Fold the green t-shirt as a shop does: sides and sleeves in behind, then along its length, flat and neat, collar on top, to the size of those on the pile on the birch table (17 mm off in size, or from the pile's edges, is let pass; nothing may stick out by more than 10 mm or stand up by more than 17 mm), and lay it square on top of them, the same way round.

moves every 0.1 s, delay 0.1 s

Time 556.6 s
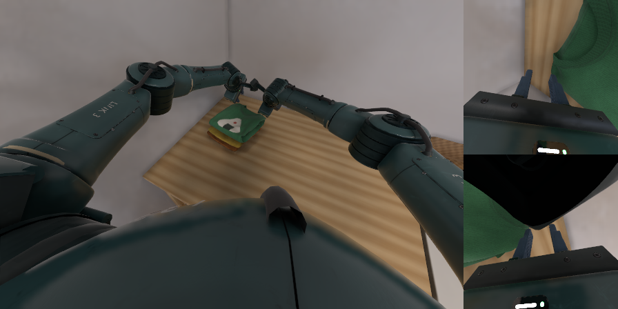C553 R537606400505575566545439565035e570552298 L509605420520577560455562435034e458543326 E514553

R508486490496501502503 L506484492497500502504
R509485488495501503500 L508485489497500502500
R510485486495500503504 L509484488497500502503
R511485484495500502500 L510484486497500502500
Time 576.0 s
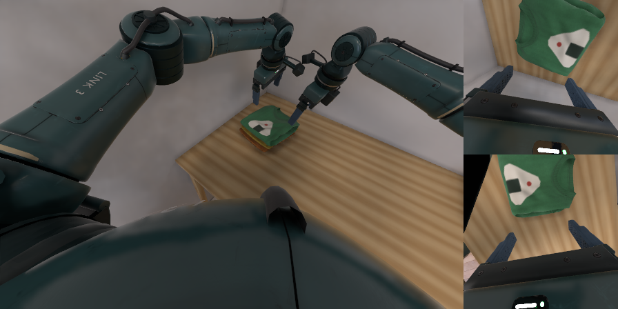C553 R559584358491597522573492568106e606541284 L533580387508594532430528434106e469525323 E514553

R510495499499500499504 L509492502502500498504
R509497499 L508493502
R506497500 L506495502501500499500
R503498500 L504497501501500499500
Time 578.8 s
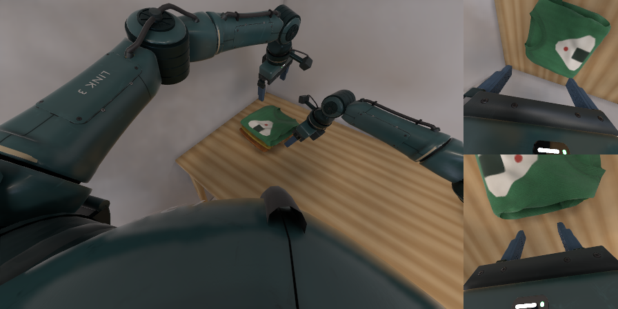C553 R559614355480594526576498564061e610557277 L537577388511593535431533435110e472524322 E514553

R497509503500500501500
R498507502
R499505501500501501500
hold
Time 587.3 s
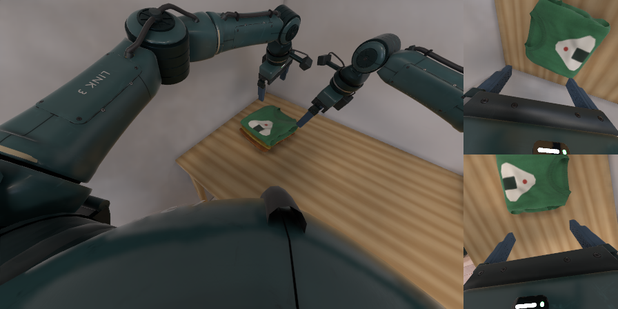C553 R565584356483594529572493568110e614543277 L537577388511593535431533435110e472524322 E514553

R504510497508499509500
R504511497508499510500
R503511497509499511500
R502511498510499511500
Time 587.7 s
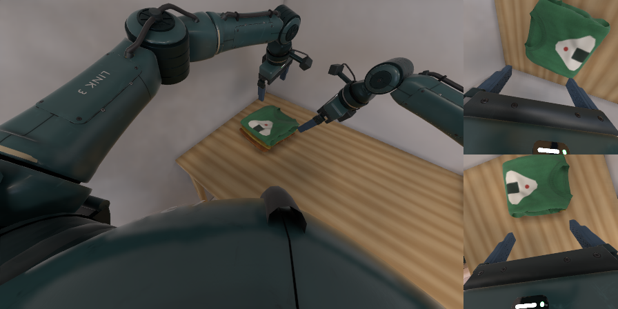C553 R566589354470587539573495568110e621549268 L537577388511593535431533435110e472524322 E514553

R502511499509499511500
R501510500509500510500e508509481
R501511500509500510500
R501511500509500509500
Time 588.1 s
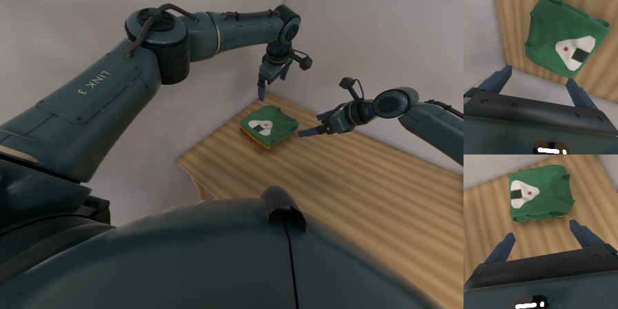C553 R567594354456574550573497568110e625555258 L537577388511593535431533435110e472524322 E514553

R502511501509500509500
R502509502509500509500
R502509502508500509500
R502509502508500508500
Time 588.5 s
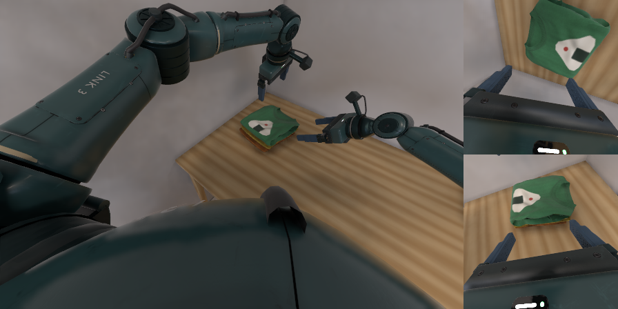C553 R568598354446560559573499568110e626561252 L537576388511593535431533435110e472524322 E514553

R502508502507500507500
R501507501506499506500
R502506501505500505500
R501505501504500505500
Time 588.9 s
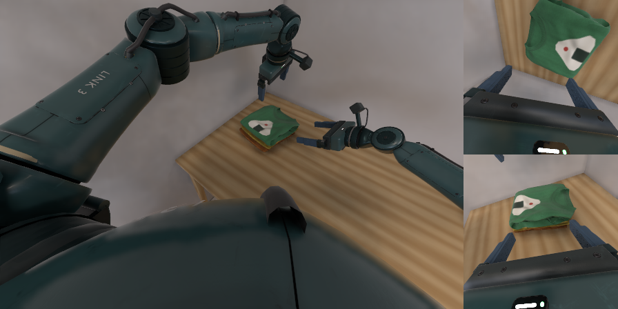C553 R568602355440547564573500569110e625567248 L537576388511593535431533435110e472524322 E514553

R501503502504500504500
hold
R500501500
hold
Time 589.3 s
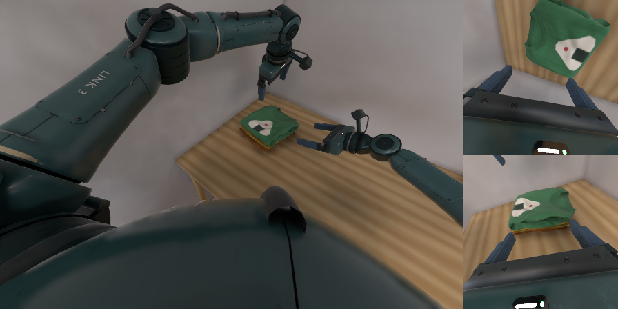C553 R569603355437541566573500569110e623571247 L537576388511593535431533435110e472524322 E514553

hold
hold
R498499501498500498500
R497498503496500497494
R496497504495500496500
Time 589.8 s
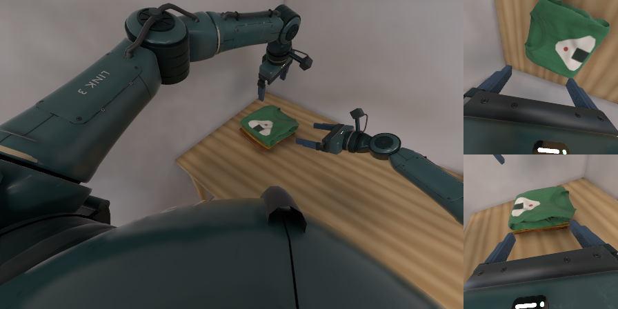C553 R568603356438543566573500569110e624571247 L537576388511593535431533435110e472524322 E514553

R496498504494500494491
R495498505493500493500
R494498506492500493495
R494498506491500493500
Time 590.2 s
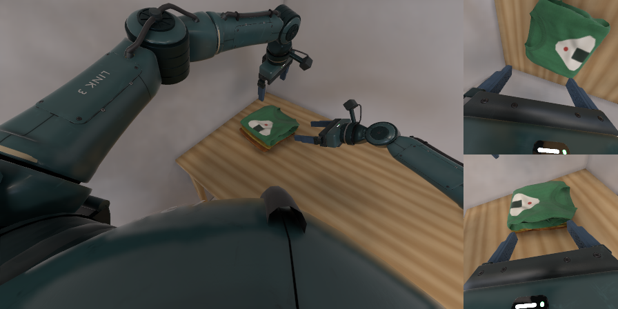C553 R566602358442554561573500569096e624565252 L537576388511593535431533435110e472524322 E514553

R494498506491500492495e496485520
R494499506491500491500e494485522
R494499507490500491495
R493500507490500491500
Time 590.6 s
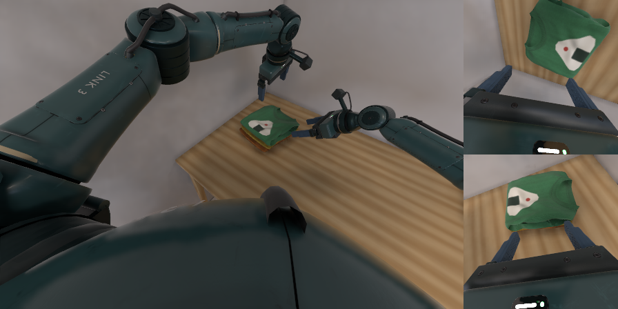C553 R564601361450569553573500569086e622560261 L537576388511593535431533435110e472524322 E514553

R493500507490500491493
R493500507489500491500
R493500507490500490494
R493502506490500490500
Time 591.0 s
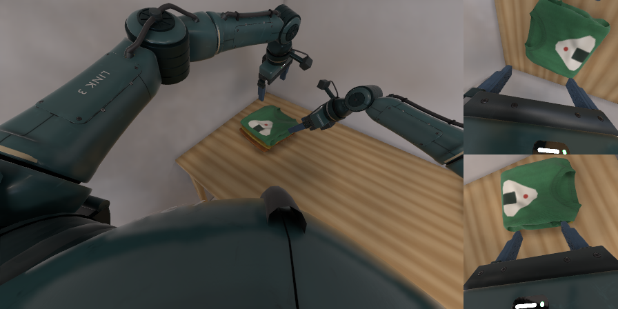C553 R561601364461583541573500568074e616555272 L537576388511593535431533435110e472524322 E514553

R494503506490500491494
R494504506491500492500
R494505506491500492495
R494506505491500492500
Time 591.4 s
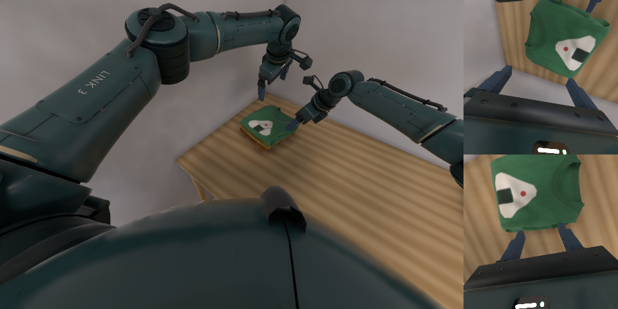C553 R558603366473592528573500568062e607551282 L537576388511593535431533435110e472524322 E514553

R495506505492500493496
R496506505494500494500
R496505504494500494500
R497505503495500495500
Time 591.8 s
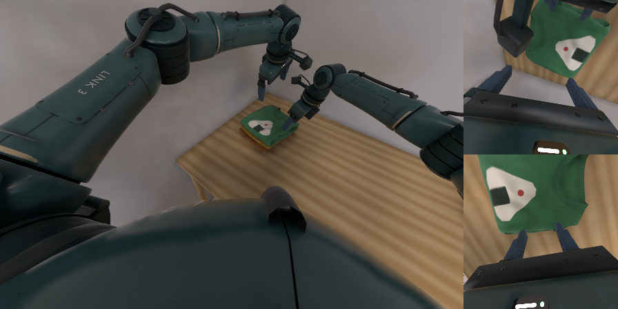C553 R556605368483597518573500568057e597549289 L537576388511593535431533435110e472524322 E514553

R497504503496500496500
hold
R499500500499500499497
hold
